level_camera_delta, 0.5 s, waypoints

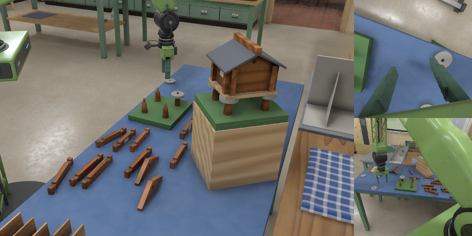R -36 603 1467, 0 100 0, -21 0 98, 64. Base. Camera 676, 1 49 87, 100 -2 0

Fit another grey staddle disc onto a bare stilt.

R517537578 B500500500
